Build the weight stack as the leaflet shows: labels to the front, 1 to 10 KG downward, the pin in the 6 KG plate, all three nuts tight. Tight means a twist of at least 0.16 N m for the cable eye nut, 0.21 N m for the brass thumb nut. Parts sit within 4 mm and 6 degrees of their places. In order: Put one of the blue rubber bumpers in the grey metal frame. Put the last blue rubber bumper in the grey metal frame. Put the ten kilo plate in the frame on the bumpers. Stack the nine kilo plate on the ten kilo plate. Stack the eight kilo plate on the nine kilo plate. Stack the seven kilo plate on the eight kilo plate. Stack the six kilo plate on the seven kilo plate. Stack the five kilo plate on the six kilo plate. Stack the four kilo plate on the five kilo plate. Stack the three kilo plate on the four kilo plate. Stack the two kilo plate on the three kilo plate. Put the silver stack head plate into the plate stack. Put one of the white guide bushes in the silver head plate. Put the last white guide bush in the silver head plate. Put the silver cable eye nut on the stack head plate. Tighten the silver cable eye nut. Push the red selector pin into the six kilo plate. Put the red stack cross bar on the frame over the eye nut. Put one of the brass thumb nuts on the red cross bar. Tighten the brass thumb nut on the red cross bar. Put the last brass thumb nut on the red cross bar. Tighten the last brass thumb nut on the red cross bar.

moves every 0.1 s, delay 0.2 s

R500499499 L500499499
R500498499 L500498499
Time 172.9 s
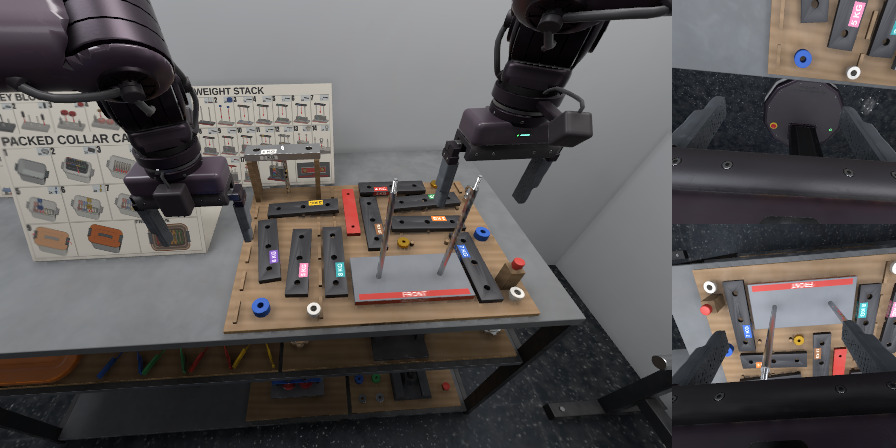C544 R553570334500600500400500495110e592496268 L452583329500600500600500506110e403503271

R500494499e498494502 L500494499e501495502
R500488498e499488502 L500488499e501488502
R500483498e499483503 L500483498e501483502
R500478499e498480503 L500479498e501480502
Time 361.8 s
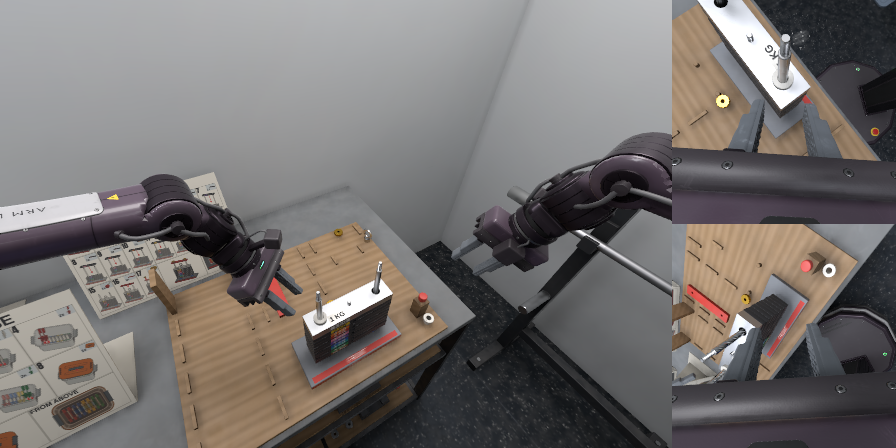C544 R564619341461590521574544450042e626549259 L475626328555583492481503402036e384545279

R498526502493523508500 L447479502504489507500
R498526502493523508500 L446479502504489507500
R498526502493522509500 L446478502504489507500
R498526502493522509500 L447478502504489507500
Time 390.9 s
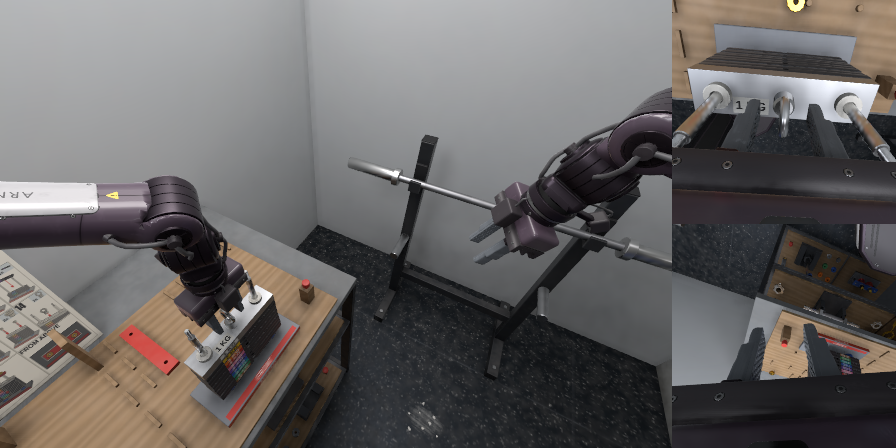C544 R566604340467592519487515402037e625545262 L447636323500600500552500585044e394531285

L499500498500475500500
L498500499500453500500
L499499500501444500500
L499499499500443500500
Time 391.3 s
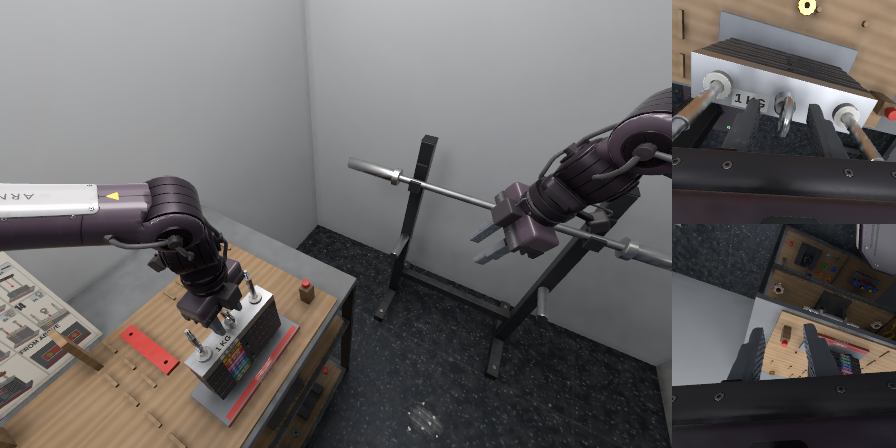C544 R566604340467592519487515402037e625545262 L447636323500600500517500599044e392534285

L499500499500442500500e498507501
L499500499500442500500
L500499498500442500500
L500499499500442500500
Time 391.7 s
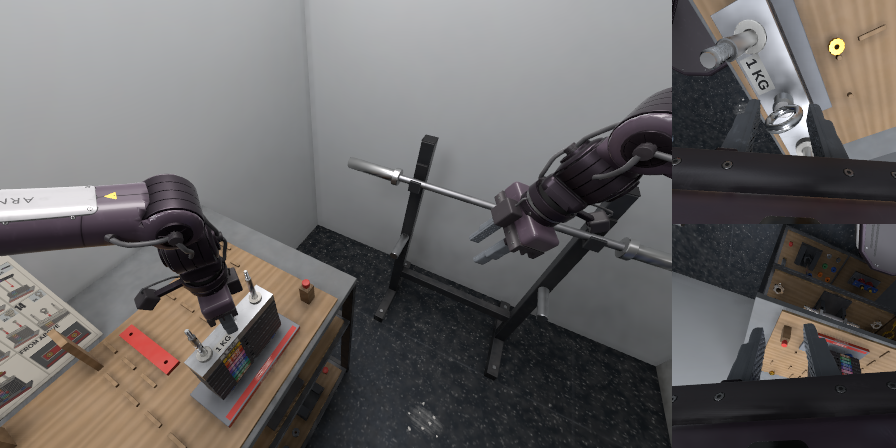C544 R566604340467592519487515402037e625545262 L447636323500600500434500575044e391538285

L499500499500442500500e499507501
L499500499500446500460
L499499499500467500460
L499499499500489500460
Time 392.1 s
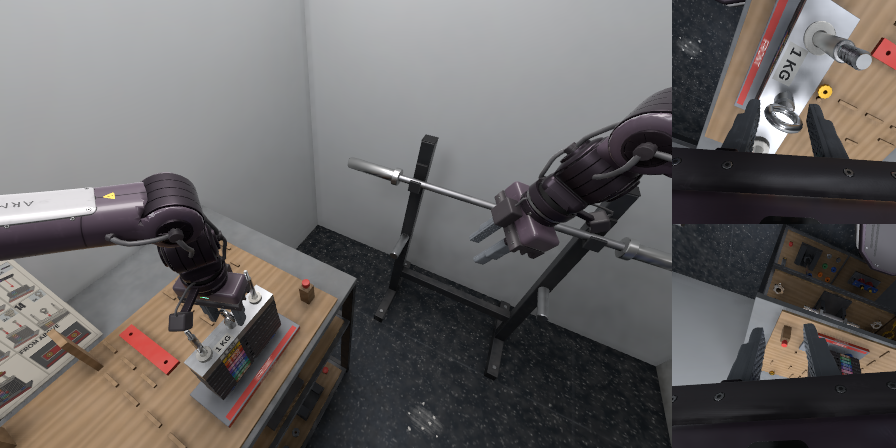C544 R566604339467592519487515402037e625545262 L447636323500600500400500506044e390540285

hold
L500500498
L500500498501501500465
hold
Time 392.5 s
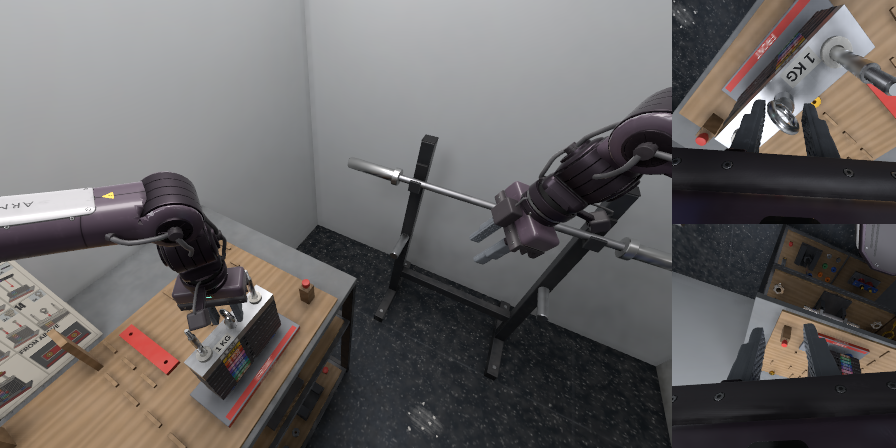C544 R566604340467592519487515402037e625545262 L447636323500600499401500487021e389542285

L499500499500500500500
L499500499500504500500
L499500499500525500500
L499500499500547500500e504492502
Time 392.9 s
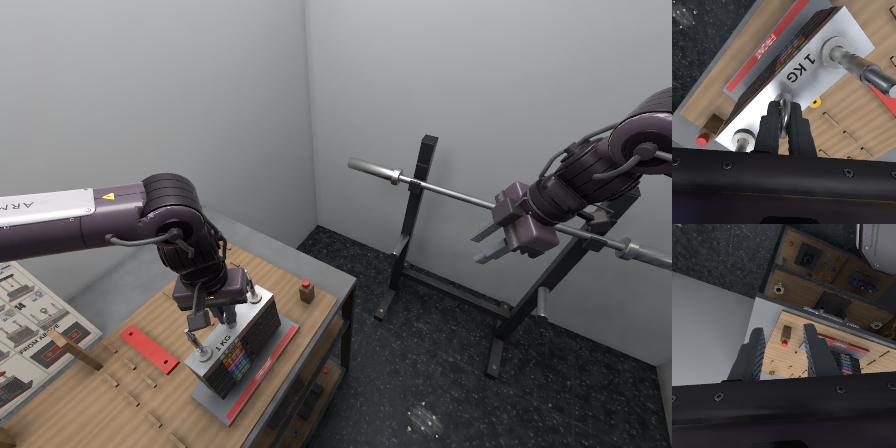C544 R566604340467592519487515402037e625545262 L447636323500600500401500488007e390542285

L500500499500556500500
L500500499500558500500
L500500499500558500500
L500500499500558500500e505491502
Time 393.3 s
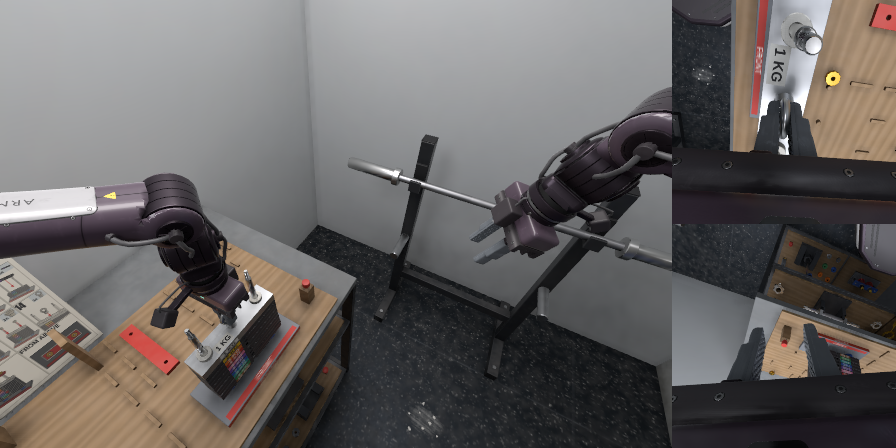C544 R566604340467592519487515402037e625545262 L447636323500600500424500565007e391538285

L500500499500558500500
L500500499500558500500
L500500499500558500500e504490501
L500500499500554499537
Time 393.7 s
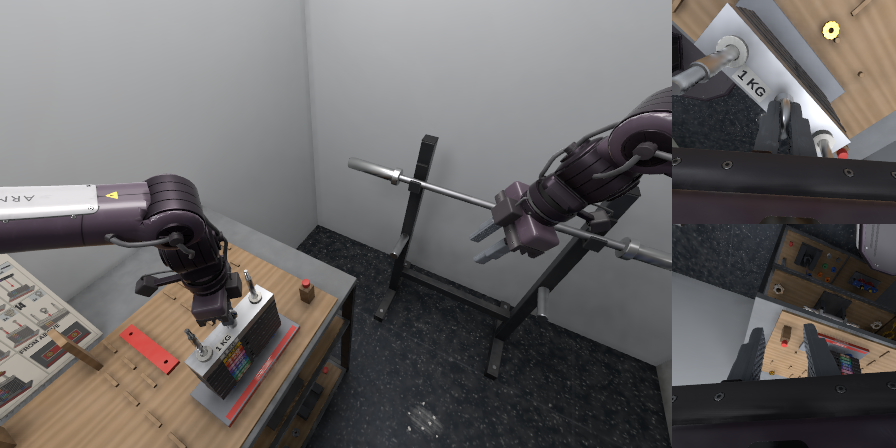C544 R566604340467592519487515402037e625545262 L447636324499600500492500600007e392535285

L500500499500533499500
L500500498500511500500
hold
hold
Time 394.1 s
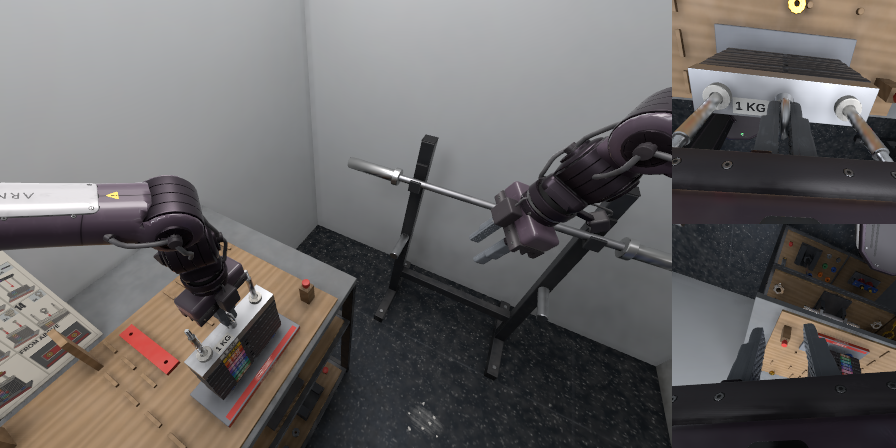C544 R566604340467592519487515402037e625545262 L447636323500600500552500585020e394532285

hold
hold
hold
L499499499500475500500
L499499499500450500500
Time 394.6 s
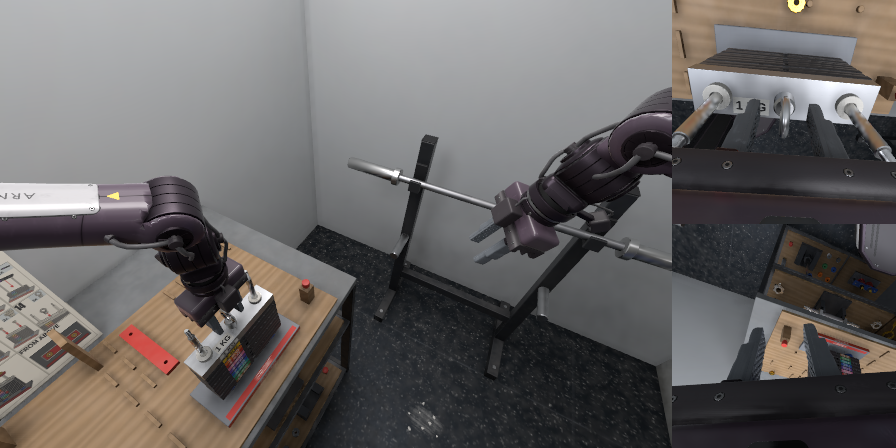C544 R566604340467592519487515402037e625545262 L447636323500600500552500585044e393532285

L499500499500442500500e497508501
L499500499501442500500
L499500499501442500500
L499500498500442500500e498508501
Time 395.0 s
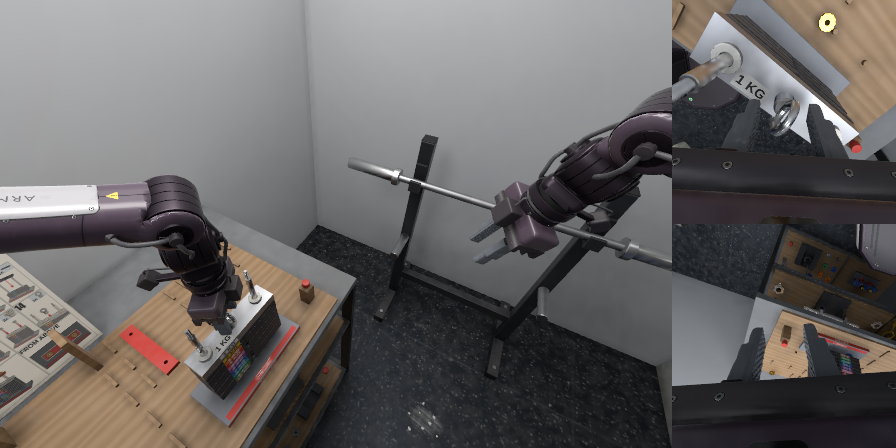C544 R566604340467592519487515402037e625545262 L447636323500600500483500599044e392535285

L499499498500442500500
L500499499500442500500
L499500499500443500500
L499500499500447500460e499507501
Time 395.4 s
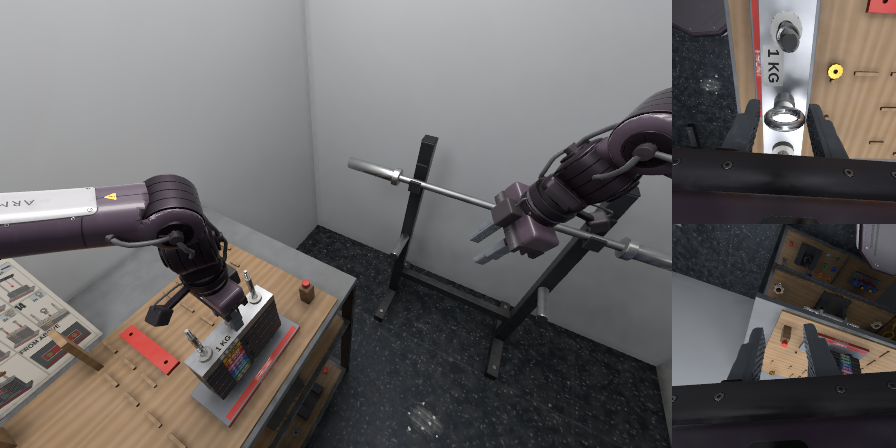C544 R566604340467592519487515402037e625545262 L447636323500600500408500538044e390540285

L499500499500467500460
L500499499501489500460
L500499499501498500461
L499499499500500500500
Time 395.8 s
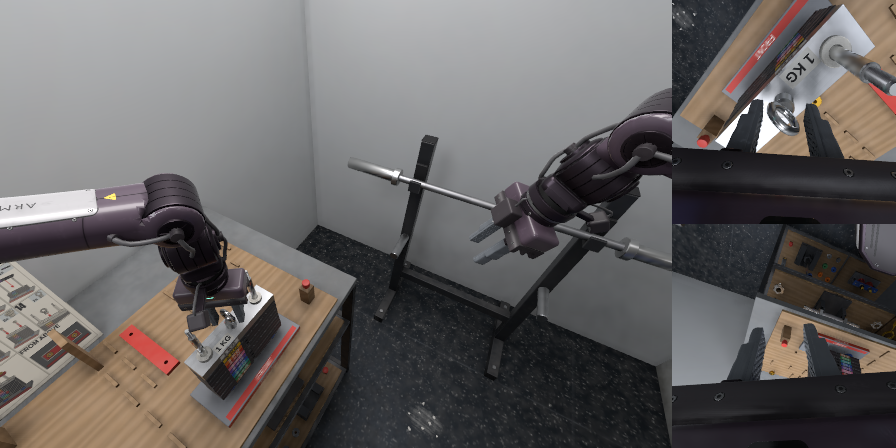C544 R566605340467592519487515402037e625545262 L447636323500600500401500487025e390542285

hold
L499500498
hold
L499500498500504500500
L499500498500525500500
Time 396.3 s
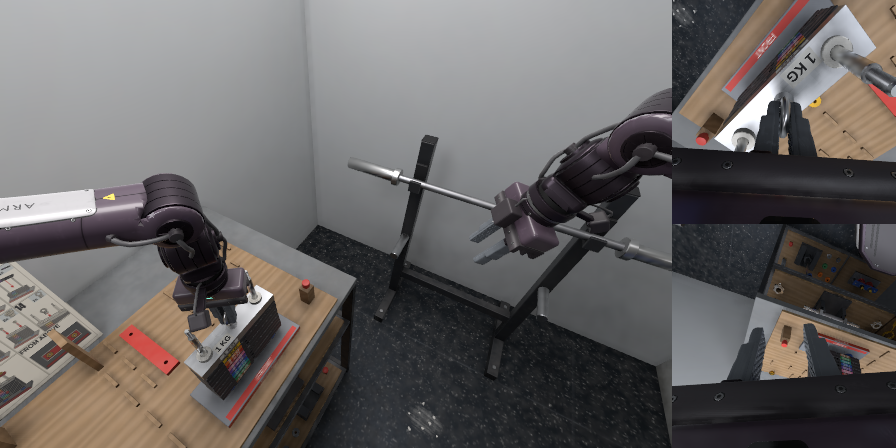C544 R566605339467592519487515402037e625545262 L447636323500600500401500487007e389542284

L499500498500547500500e504492502
L499500498500556500500
L499500498500558500500
L499500498500558500500
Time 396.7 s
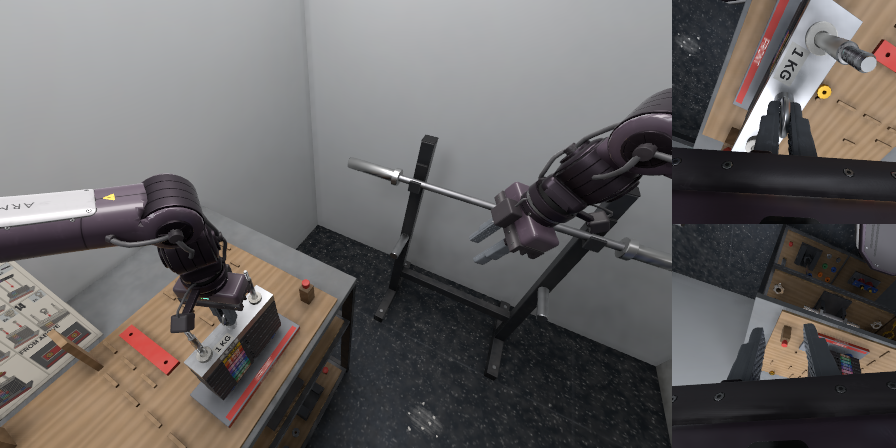C544 R566605339467592519487515402037e625545262 L447636323500600500407500536007e390540285

L499500498500558500500e506490502
L499500498500558500500
L499500498500558500500
L499500499500558500500
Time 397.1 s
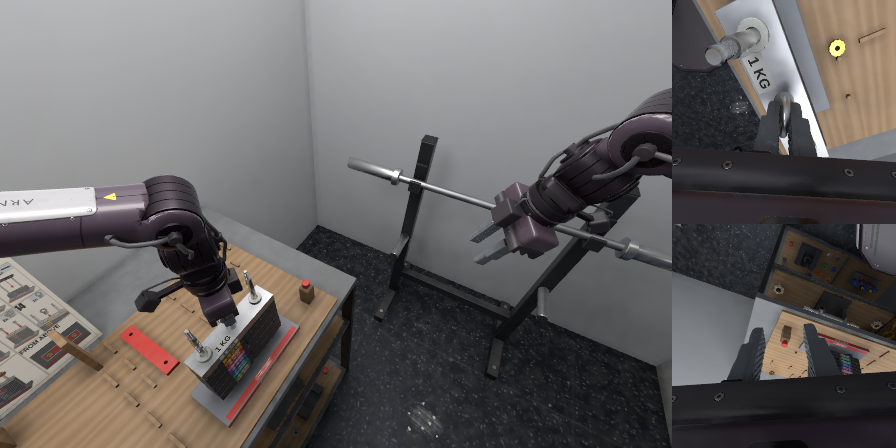C544 R566604339467592519487515402037e625545262 L447636323500600500469500595007e392535285

L499500499500554500537e506490502
L499500499500534500500
hold
hold
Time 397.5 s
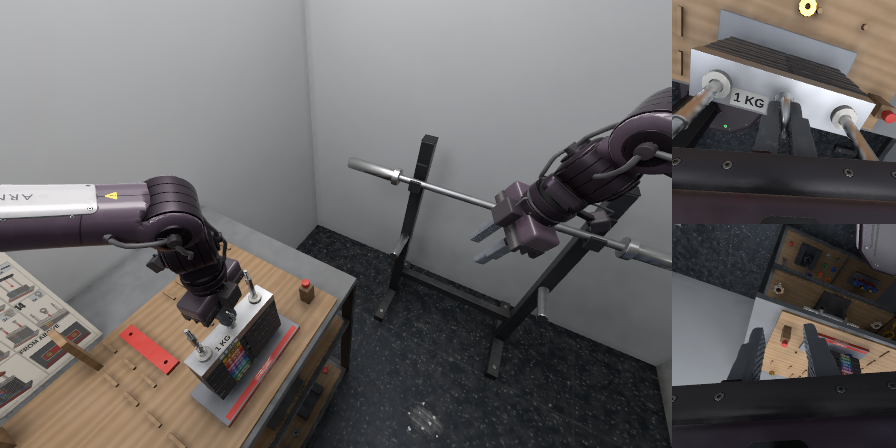C544 R566604340467592519487515402037e625545262 L447636323500600500543500590007e393532285

hold
hold
hold
hold
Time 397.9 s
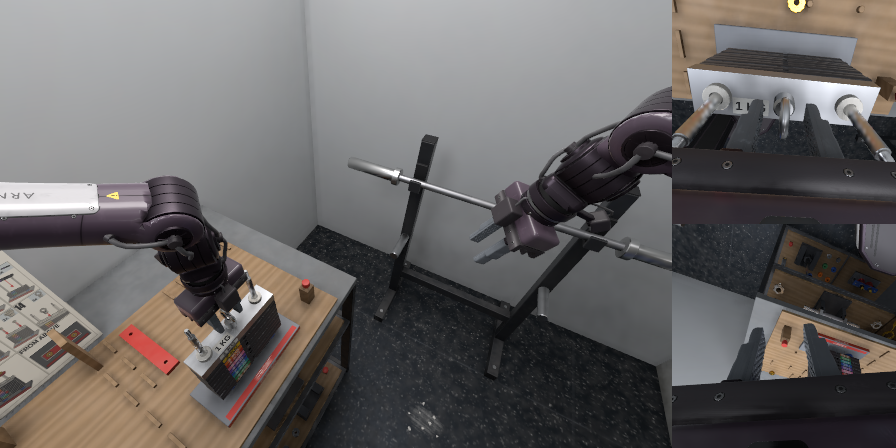C544 R566604340467592519487515402037e625545262 L447636323500600500552500585044e393532285

L500499498500496500500
L499500498500475500500
L499500499500453500500
L499499499501444500500
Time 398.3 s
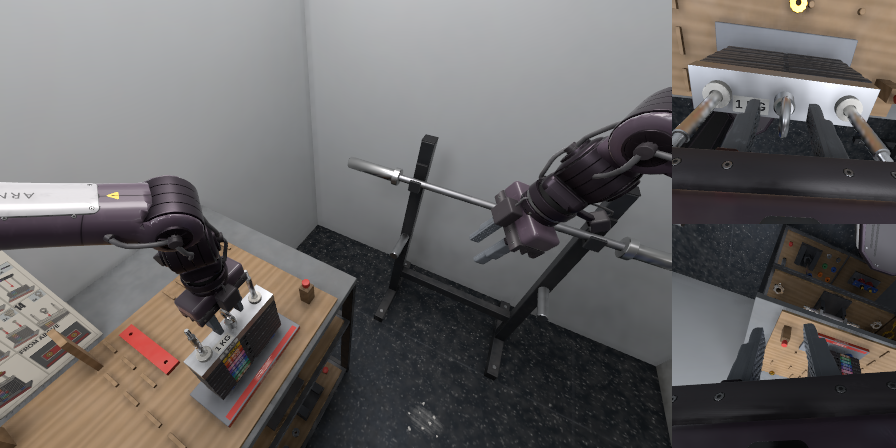C544 R566604340467592519487515402037e625545262 L447636323500600500537500593044e393533285

L499499499501443500500e498508501
L499500499500442500500
L500500499500442500500
L500500499500442500500e498508501
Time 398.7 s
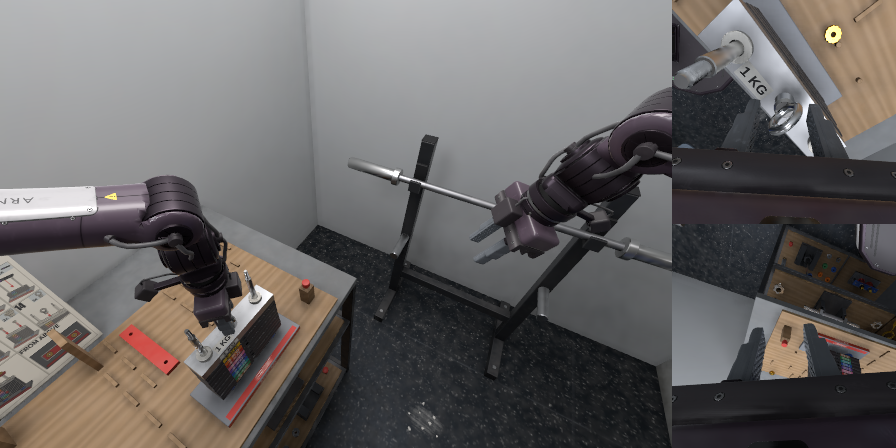C544 R566604340467592519487515402037e625545262 L447636323500600500452500588044e391537285

L499499499500442500500
L499499499500442500500
L499500499501446500460e498506500
L499500498500467500460
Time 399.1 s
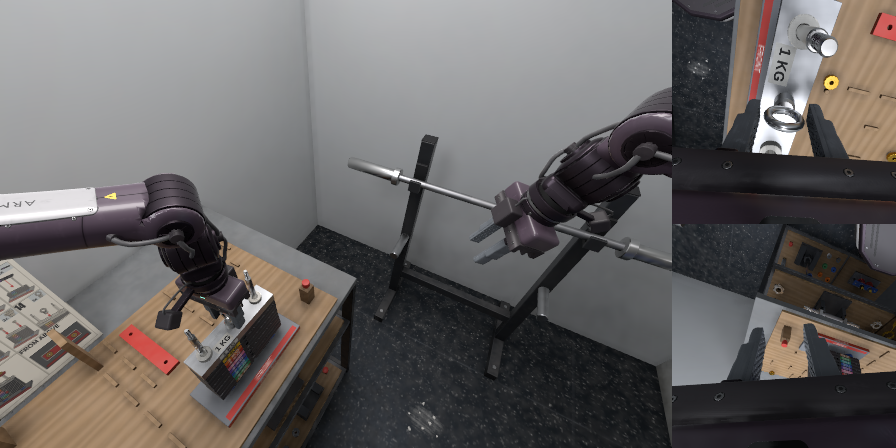C544 R566604339467592519487515402037e625545262 L447636323500600500401500517044e390541285

L500499499500489500460
hold
hold
L499500499500500500464
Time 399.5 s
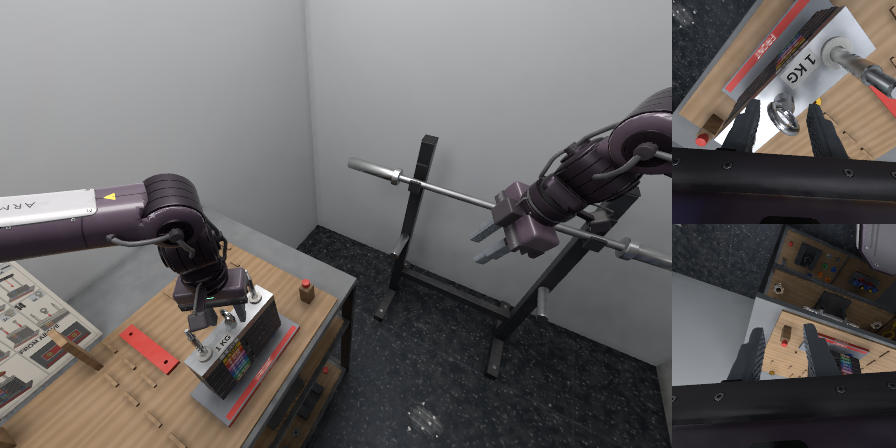C544 R566604340467592519487515402037e625545262 L447636323500600500401500487043e390542285

hold
hold
L499500499500505500500
L499500499500525500500
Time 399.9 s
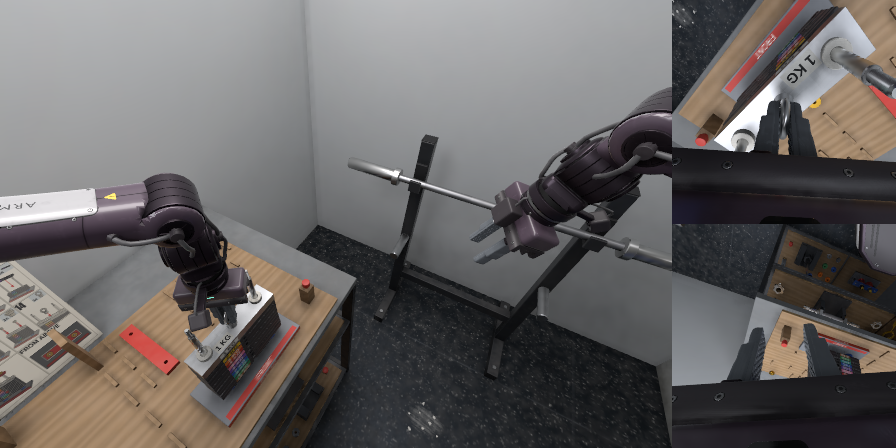C544 R566604340467592519487515402037e625545262 L447636324500600500401500487007e390542285

L499500499500547500500
L500500499500556500500e505492503
L500500499500558500500
L500500499500558500500
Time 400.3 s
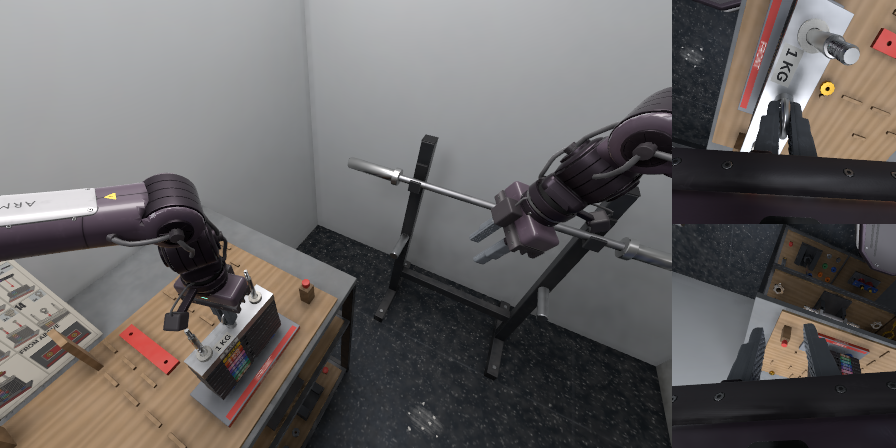C544 R566604340467592519487515402037e625545262 L447636324500600500411500545007e391540285

L500500499500558500500e504490501
L500500499500558499500
L500500498500558499500
L500500498500558500500
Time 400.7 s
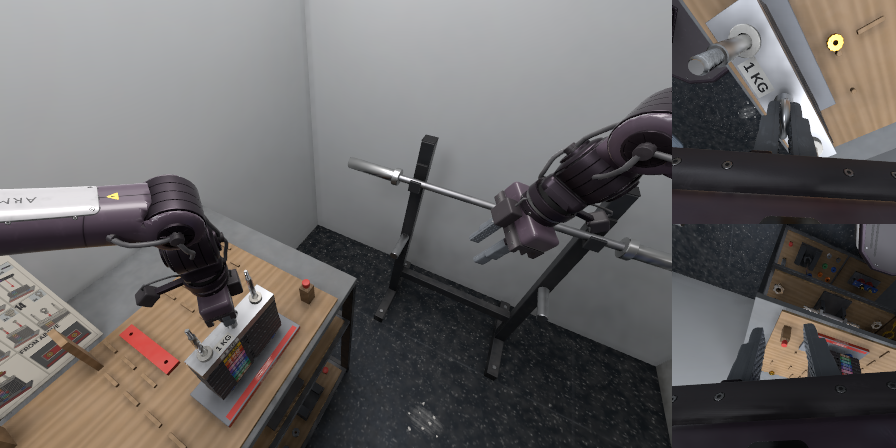C544 R566604340467592519487515402037e625545262 L447636324500600500480500598007e392535285

L500500498500554500537e506490502
L500500498500533499500
L500500498500511499500
hold
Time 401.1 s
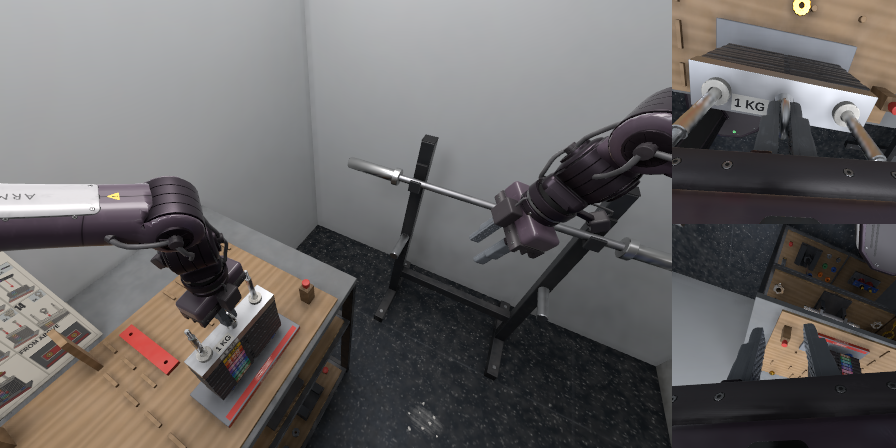C544 R566604339467592519487515402037e625545262 L447636324500600500551500586007e393532285

hold
hold
hold
hold
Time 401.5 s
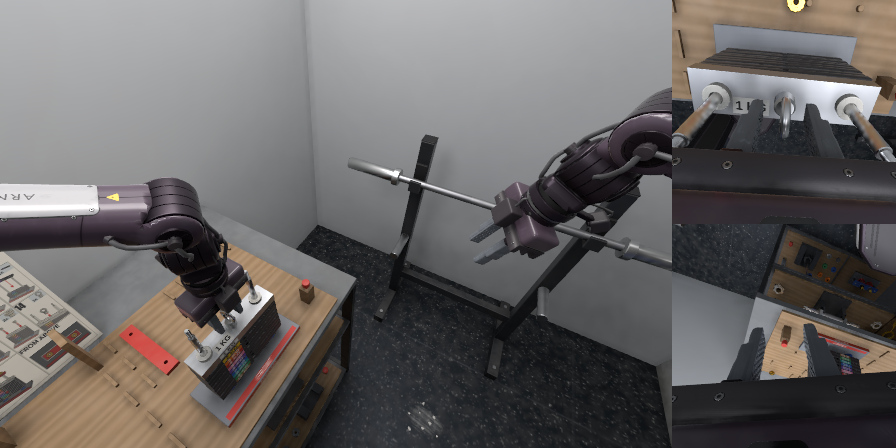C544 R566604339467592519487515402037e625545262 L447636323500600500552500585044e393532285

L499499499500500500500
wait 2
L499500499500475500500
L499500499500450500500
L499500499500443500500
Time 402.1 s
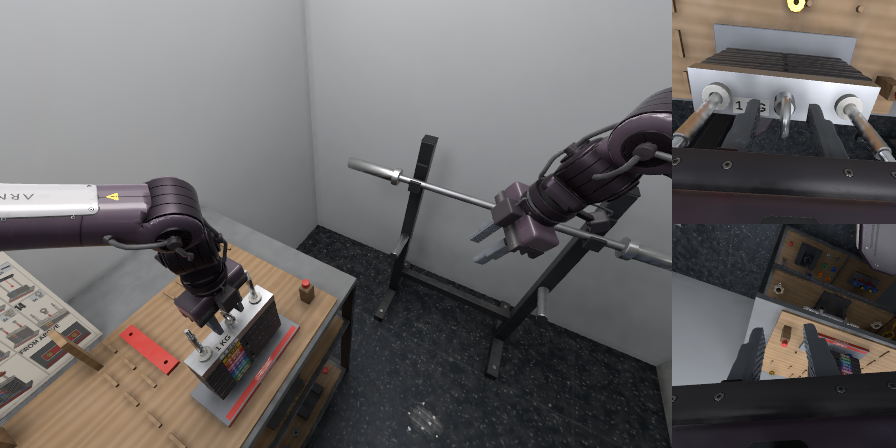C544 R566604340467592519487515402037e625545262 L447636323500600500538500593044e393533285

L499499499500442500500e498508501
L499499498500442500500
L500500498500442500500
L500500499500442500500
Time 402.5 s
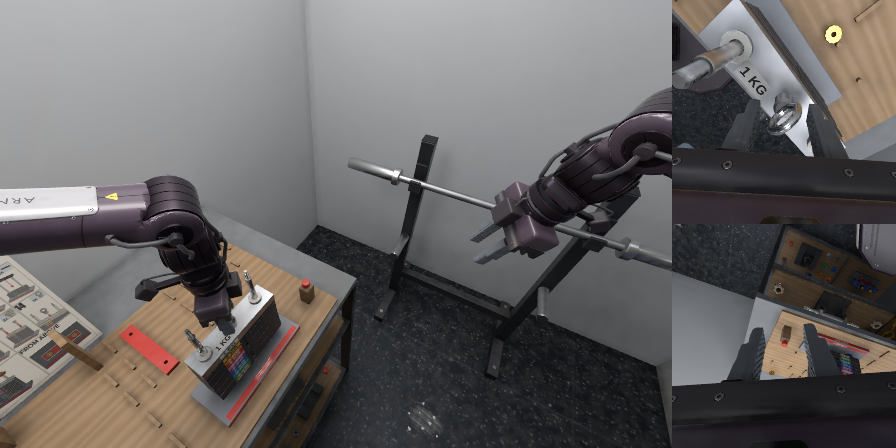C544 R566604339467592519487515402037e625545262 L447636323500600500452500588044e391537285

L499499500500443500500e499506501
L499499499500442500500
L499500498500446500460
L499500498500467500460
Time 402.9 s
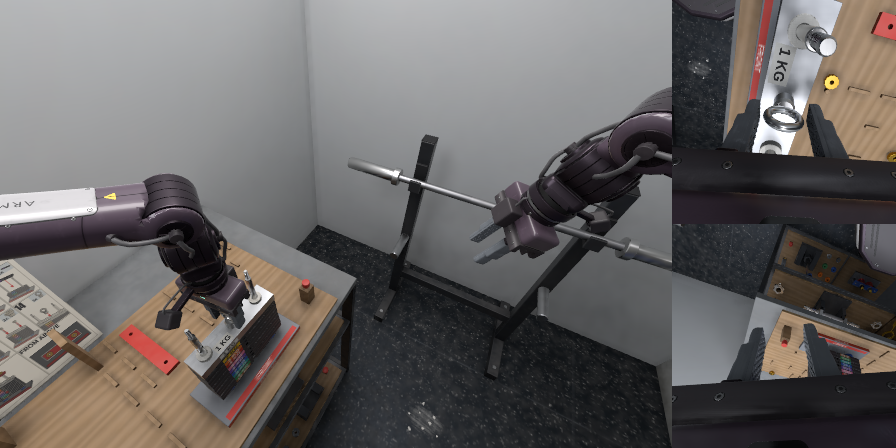C544 R566604340467592519487515402037e625545262 L447636324500600500404500528044e390540285

L499500499500489500460
hold
L500499499
L500499499501500500464
